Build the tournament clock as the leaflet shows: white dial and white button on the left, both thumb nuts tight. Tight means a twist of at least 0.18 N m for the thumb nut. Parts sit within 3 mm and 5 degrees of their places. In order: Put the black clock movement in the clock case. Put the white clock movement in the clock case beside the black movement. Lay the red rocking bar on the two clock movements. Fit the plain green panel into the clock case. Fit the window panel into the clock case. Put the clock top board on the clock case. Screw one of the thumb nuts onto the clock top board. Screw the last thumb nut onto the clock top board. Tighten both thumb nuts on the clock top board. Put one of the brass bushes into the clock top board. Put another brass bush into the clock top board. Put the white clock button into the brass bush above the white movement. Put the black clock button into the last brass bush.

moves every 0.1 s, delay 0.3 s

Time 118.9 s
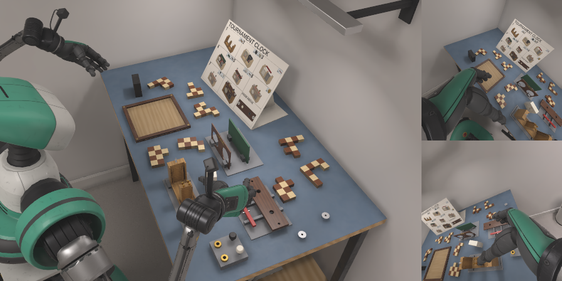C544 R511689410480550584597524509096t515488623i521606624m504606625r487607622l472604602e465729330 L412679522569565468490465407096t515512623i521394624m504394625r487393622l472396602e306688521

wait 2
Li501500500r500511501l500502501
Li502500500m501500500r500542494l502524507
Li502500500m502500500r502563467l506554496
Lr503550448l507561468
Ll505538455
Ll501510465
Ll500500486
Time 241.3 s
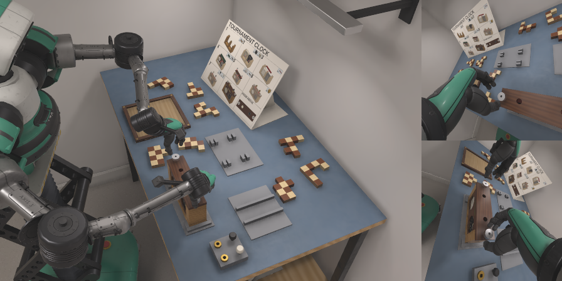C544 R491737435500600499497501600034t515522625i524572626m506571625r490541566l478539559e430672362 L473726478500600500459500409037t515479624i524428626m507427625r490460566l478461559e436670534

R500502500499456500500 L500507500500478500500e502500488
R500501500498468499500 L500505500499485500500e501500493
R500500500498482499500 L499502500499492500500
L499500500
R500500499
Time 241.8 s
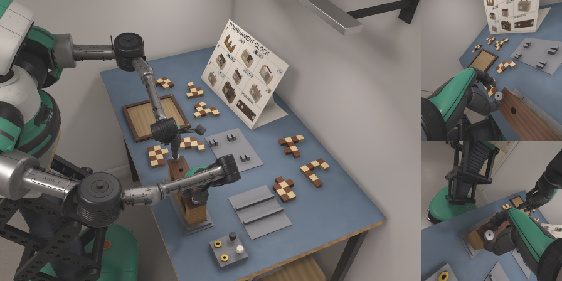C544 R490737436499600502417499556034t515522625i524572626m506571625r490541566l478539559e441674388 L474731478500600500508500400037t515479624i524428626m507427625r490460566l478461559e438666525

hold
hold
hold
L500506500t500499500i500501500m500501500e501497497
L500513500501500500500e501496494
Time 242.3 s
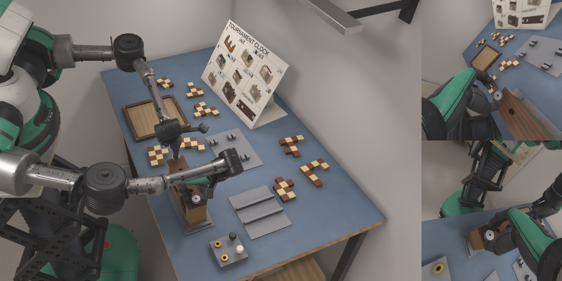C544 R490737436500600500409500542034t515522625i524572626m506571625r490541566l478539559e442674393 L474731478500600500515500401037t515479624i524428626m507427625r490460566l478461559e438666524

L499514500e500499496
L500511500
L500507500
hold
hold
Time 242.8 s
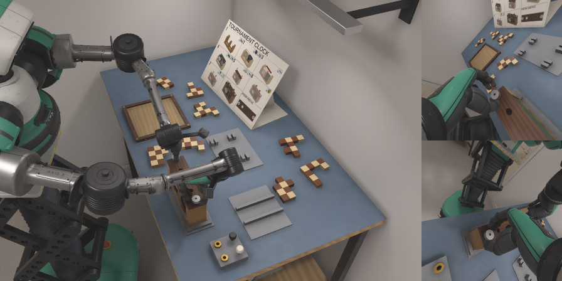C544 R491737436500600500409500543034t515522625i524572626m506571625r490541566l478539559e442674393 L473736478500600501515501401035t515478624i524428626m507428625r490460566l478461559e438666523

hold
Rt500506500i500494500m500496500 Lt500495500i500506500m500505500
R500500501 L500499501499501500500
R500500501500501500500t500505500i500494500m500495500 Li500506500m500505500
Ri500494500m500496500 Lt500496500i500506500m500505500
R500500500500501500500t500500499i500494500m500496500 L499499500t500496500i500506500m500505500
Ri500494499m500495500 L499499500500501500500t500501500i500506500m500505500
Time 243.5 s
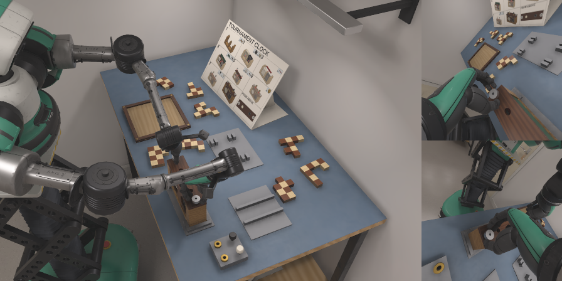C544 R491737436500600500409500543026t515526625i524567626m506568625r490541566l478539559e442674393 L474737478500600500515500401027t515475624i524433626m507432625r490460566l478461559e438666523

R499499500500502500500i500499499m500495500 L499499500500502500500i500501500m500505500
R500499500500502500500m500495500 L500500500500503500500t500494499i499504499m500501500
R500499499500503500500t500500501m500495500 L500500499500503500500t500486497i499506498m499503498r500500498l501499498
R500500499500506500500t500503500i499498500m500499500 L500500499500506500500t501481495i498508497m499505497r500500497
R500500499500515500500t501509498i499495499m500497498r500500498l501500499e498498484 L499500500500514500500t501486496m500505497l501499497
